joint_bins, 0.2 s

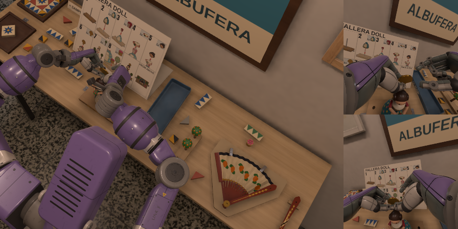R joints 128 -4 -77 81 -135 68 -65, 572 265 247, 17 71 -68, 98 -17 7, 19, tips 15 24 125, 15 72 125, 6 43 74, -10 40 66. L joints 119 77 -75 91 117 -49 32, 582 307 198, 9 -76 -65, -99 -13 2, 0, tips 15 -37 125, 17 -52 126, 7 -44 66, -10 -41 59. Torso joints 342. Base. Camera 65 -292 1383, 40 22 -89, 58 -81 6

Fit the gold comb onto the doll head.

135 122 120 106 153 112 113 31 128 131 128 128 127 128 128 128 128 128 128 128 128 128 128 128 128 128 128 0 128 128 128 128 128 128 128 128 128 128 128 128 128 128 128 128
